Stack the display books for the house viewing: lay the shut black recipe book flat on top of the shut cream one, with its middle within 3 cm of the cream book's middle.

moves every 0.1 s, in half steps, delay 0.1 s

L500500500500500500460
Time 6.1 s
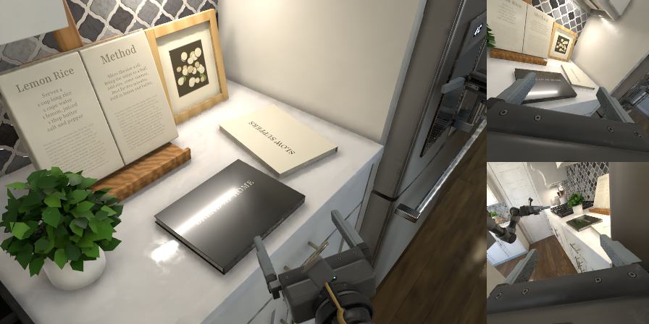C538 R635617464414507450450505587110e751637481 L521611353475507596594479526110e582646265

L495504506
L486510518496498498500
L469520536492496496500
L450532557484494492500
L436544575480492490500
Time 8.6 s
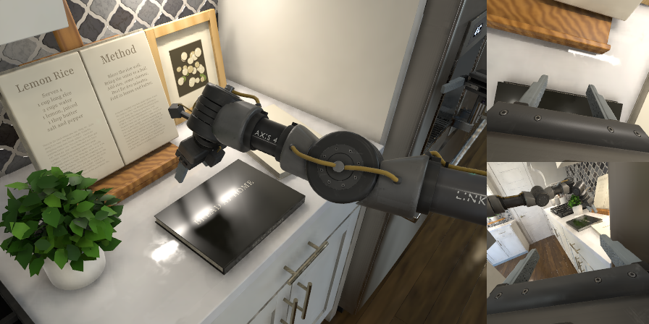C538 R635617464414507450450505587110e751637481 L474648429468591528566500575070e539591363

hold
hold
L498512504
L495526506
L492544509e510510517
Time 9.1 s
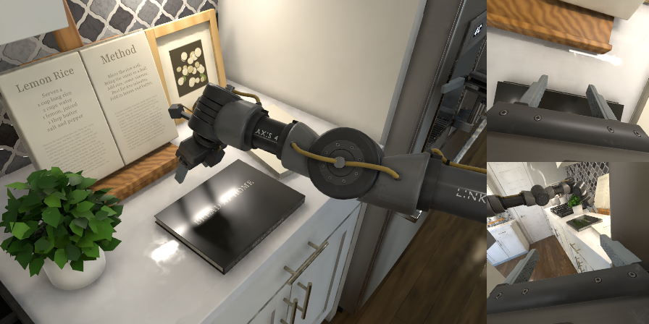C538 R635617464414507450450505587110e751637481 L473650430468591528566500575070e540591365

L490550507e511518514
L502542499
L513524488
L523510478
L531504472
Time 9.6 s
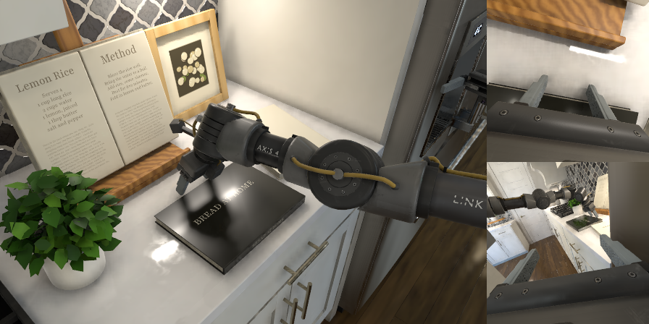C538 R635617464414507450450505586110e751637481 L474658429468591528566500575070e540599362

L544500462500500497500
L559502448496500495500
L559502448
L548502454e490522453
L541500462e475482446
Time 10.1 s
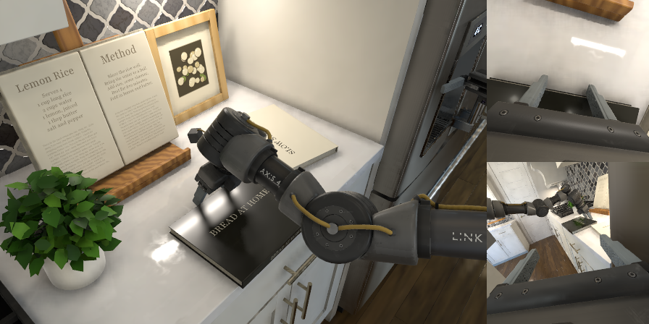C538 R635617464414507450450505586110e751637481 L486658419468591527565500576070e538610350

L538502464496500495500e472464446
L536504468e476464455
L524504479e487478472
L512504489e495492486
hold
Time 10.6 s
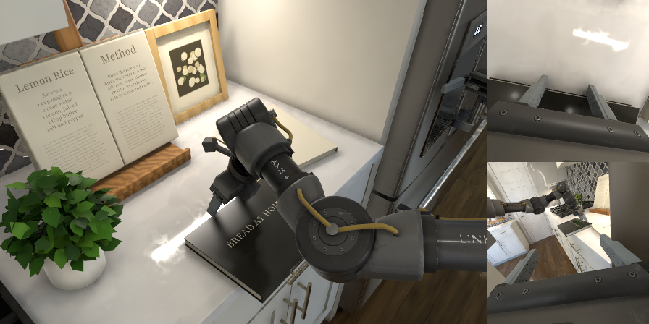C538 R635617464414507450450505586110e751637481 L492658413470592526565500576070e533604340

hold
hold
L498488501
L497472502e494472505
L498452501509496498500e486460485
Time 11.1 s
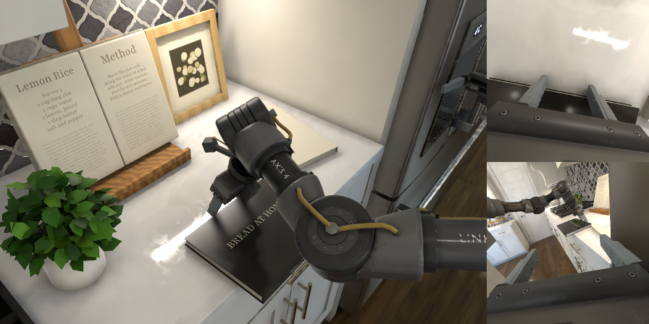C538 R635617464414507450450505587110e751637481 L492657413470592526565500576070e533604340

L506444495516492495500e484466459
L521446484527488492500e484482429
L532456473533484490500
L540472463537482490500
L543482458538482491500
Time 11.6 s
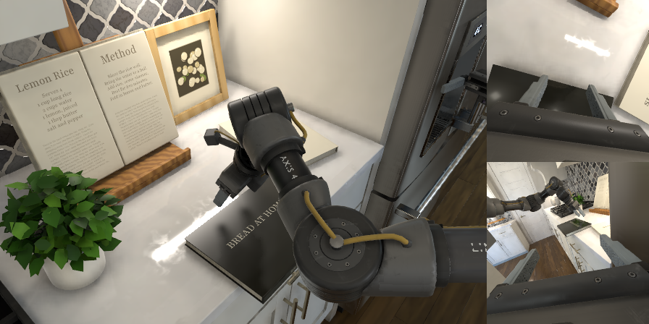C538 R635617464414507450450505586110e751637481 L497645409471586542556480580070e530600324

L546492455538484491500
L548494454538484491500
L548496451537484490500
L547494450537482490500
L546496451538482491500
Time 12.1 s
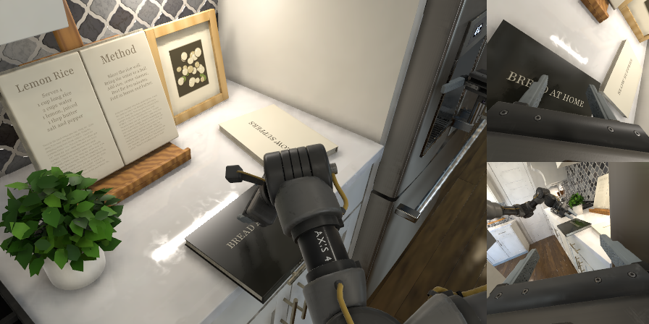C538 R635617464414507450450505586110e751637481 L509643398470572562542452577070e536609296

L546494451538482491500
L546494451538484491500
L546494451538484491500
L547494450538484491500
L547494450538482491500
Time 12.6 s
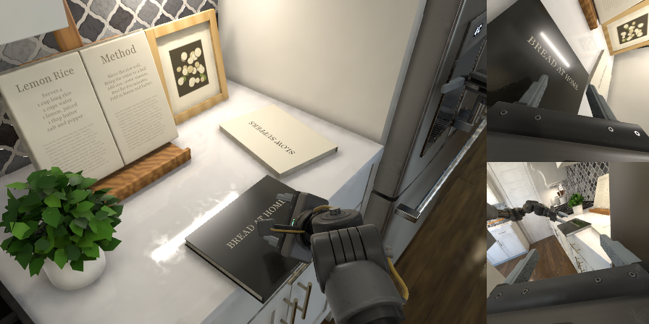C538 R635617464414507450450505586110e751637481 L520642386464553577527427563070e548608269

L544494449538482491500
L543498450538482491500
L536504455537482492500
L532512459537482492500
L524522465537482492500
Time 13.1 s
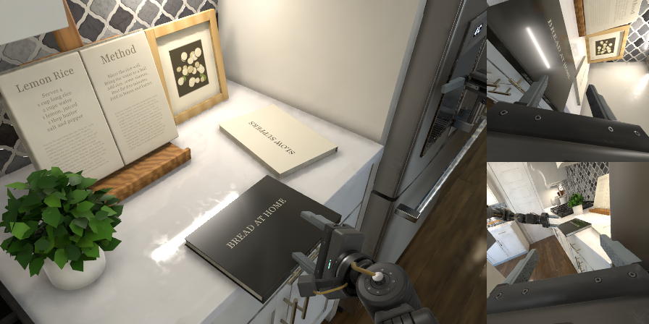C538 R635617464414507450450505586110e751637481 L531642375456531584513409540070e559604254

L517532470537480492500
L510542477538480494500
L505548484537480492500
L500552493537482492500
L492552503536482491500
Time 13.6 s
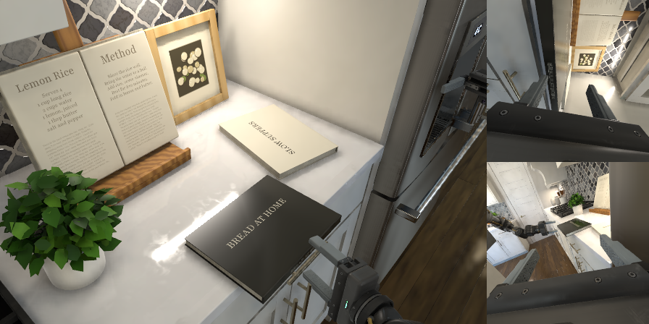C538 R635617464414507450450505586110e751637481 L533651370445508583503401512070e574626253

L481542522525488494500
L470528537513492498500
L462512549
L461506552
L465500544
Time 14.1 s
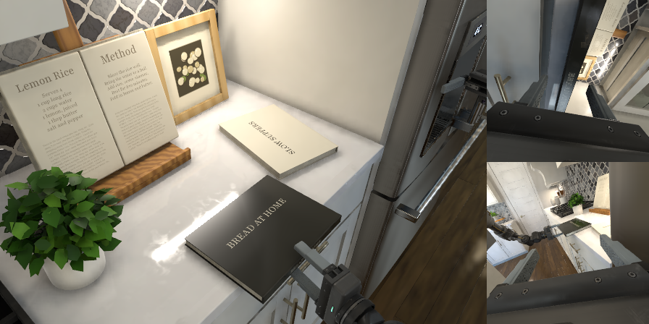C538 R635617464414507450450505587110e751637481 L526658378439500580500400500070e578642263

L475500534
L486500518
hold
hold
hold
L500500500500500500460
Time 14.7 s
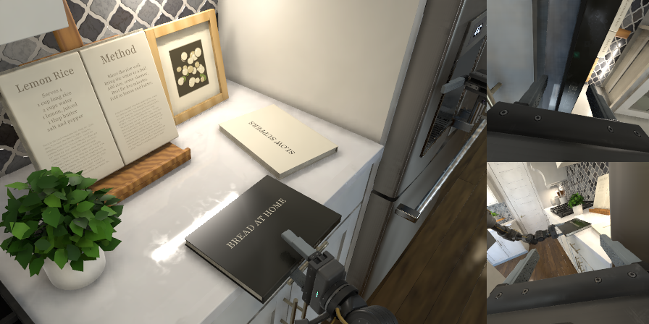C538 R635617464414507450450505587110e751637481 L523658383439500580500400500070e577644267

L500500500500500500460
L500500500500500500460
L500500500500500500460
L500500500500500500460
L500500500500500500461
hold
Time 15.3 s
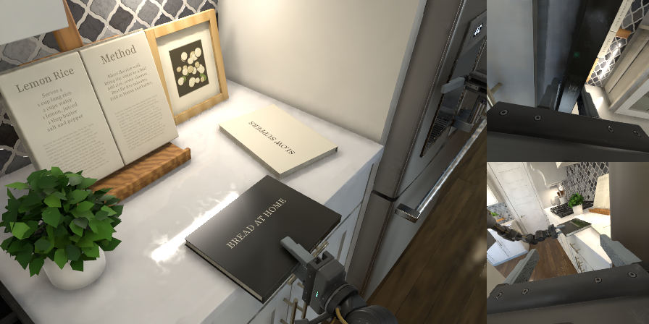C538 R635617464414507450450505587110e751637481 L523658383440500580500400500020e577644267

hold
L500492500
L500482500
L500466500
L497448502
L493444508
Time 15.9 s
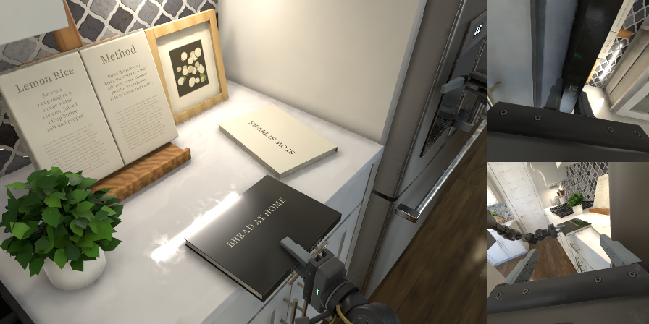C538 R635617464414507450450505587110e751637481 L523655383439503579498400503020e574641266

L488452511506502505500
L488468511
hold
hold
hold
